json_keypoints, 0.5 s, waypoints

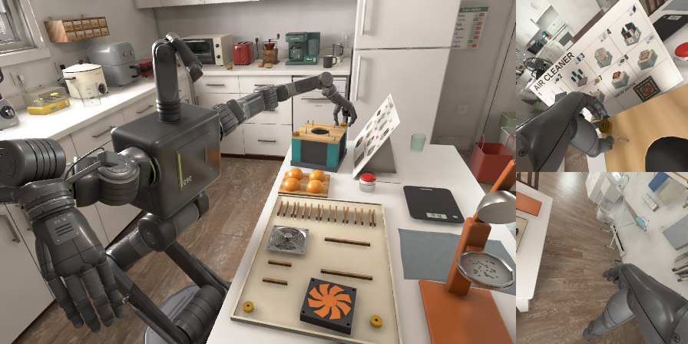R 274 -455 1068, 0 0 -100, 94 -35 0, 96, tips 15 -12 123, 21 106 124, 4 106 125, -13 107 122, -28 104 102. L 325 811 916, 0 0 -100, -97 -22 0, 40, tips 16 -19 124, 24 -74 125, 6 -74 125, -10 -41 65, -21 -39 59. Base. Camera 676 -637 1452, -44 76 -47, 88 47 -6
{"right": {"points": [274.7, -454.5, 1188.1, 220.0, -434.8, 1068.2, 328.9, -474.9, 1068.1], "thumb": [15.0, -12.0, 123.1], "index": [21.1, 105.6, 124.2], "middle": [4.0, 106.3, 125.3], "ring": [-12.5, 106.7, 121.6], "little": [-28.1, 104.4, 102.2]}, "left": {"points": [325.3, 810.9, 1036.2, 295.8, 803.9, 916.3, 354.5, 817.4, 916.2], "thumb": [15.6, -18.8, 124.3], "index": [23.9, -73.8, 124.9], "middle": [6.0, -74.2, 124.9], "ring": [-10.0, -40.6, 65.1], "little": [-21.1, -39.1, 59.1]}, "base": [0.0, 0.0, 0.000]}

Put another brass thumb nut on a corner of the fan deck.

{"right": {"points": [274.7, -454.7, 1188.1, 219.9, -434.9, 1068.2, 328.8, -474.9, 1068.0]}, "left": {"points": [343.6, 761.0, 1088.4, 313.8, 755.1, 968.5, 372.4, 767.4, 968.3], "thumb": [15.9, -18.6, 124.3], "index": [23.9, -73.5, 124.8], "ring": [-10.0, -40.6, 65.6], "little": [-21.4, -39.2, 58.4]}, "base": [0.1, -0.2, 0.000]}
